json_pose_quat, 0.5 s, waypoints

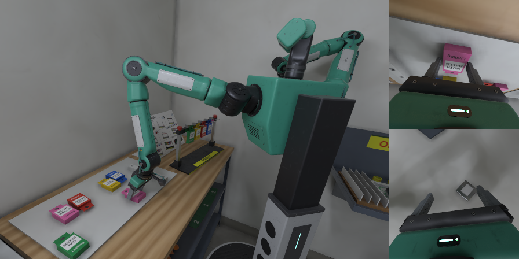R 362 -284 551, 25 -78 -58, 25 63 -74, 110. L 150 644 34, 25 31 -92, -78 63 0, 64. Base. Camera -608 605 608, 91 -27 -31, -25 -96 9
{"right": {"position": [0.362, -0.284, 0.551], "rotation": [0.171, 0.060, 0.885, -0.428], "gripper": 0.110}, "left": {"position": [0.150, 0.644, 0.034], "rotation": [0.182, -0.422, 0.884, 0.087], "gripper": 0.064}, "base": [0.000, 0.000, 0.000]}

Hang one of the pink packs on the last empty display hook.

{"right": {"position": [0.362, -0.284, 0.552], "rotation": [0.172, 0.061, 0.885, -0.428]}, "left": {"position": [0.151, 0.645, 0.026]}}
